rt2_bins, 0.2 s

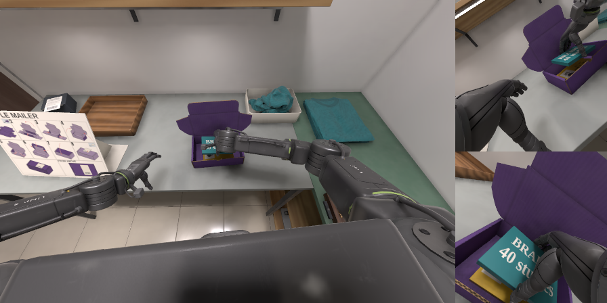R 525 4 89, 6 15 -99, 100 1 6, 81, tips 12 -10 103, 18 91 103, 3 90 104, -10 90 102, -23 85 87. L 395 245 127, 17 -20 -96, -96 17 -21, 81, tips 12 22 97, 17 -101 97, 3 -102 98, -11 -103 95, -24 -98 78. Base. Head -6 57. Camera 123 -5 661, 53 -5 -84, -10 -100 0

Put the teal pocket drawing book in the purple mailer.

0 131 128 110 116 133 129 25 129 128 128 128 128 128 128 128 128 127 129 128 128 128 128 128 128 128 128 128 128 0 128 128 128 128 128 128 128 128 128 128 128 128 128 128 128 128 128 128 128 128
